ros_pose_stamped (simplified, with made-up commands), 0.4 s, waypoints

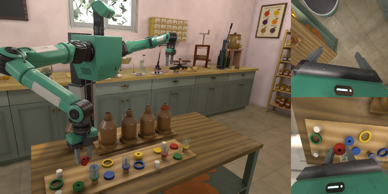R 446 -633 100, 0 0 -100, 34 94 0, 38. L 461 383 381, 0 0 -100, 0 100 0, 110. Base. Camera 929 -1141 578, -38 87 -30, 91 41 4
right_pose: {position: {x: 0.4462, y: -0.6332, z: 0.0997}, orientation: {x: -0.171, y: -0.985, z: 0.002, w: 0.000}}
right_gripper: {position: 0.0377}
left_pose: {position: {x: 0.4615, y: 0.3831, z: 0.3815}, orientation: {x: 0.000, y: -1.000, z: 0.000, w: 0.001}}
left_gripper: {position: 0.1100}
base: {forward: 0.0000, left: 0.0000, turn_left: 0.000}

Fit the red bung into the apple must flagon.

right_pose: {position: {x: 0.4844, y: -0.4974, z: 0.1645}, orientation: {x: -0.203, y: -0.979, z: 0.001, w: 0.000}}
right_gripper: {position: 0.0001}
left_pose: {position: {x: 0.4621, y: 0.3836, z: 0.3811}, orientation: {x: 0.000, y: -1.000, z: 0.000, w: 0.000}}
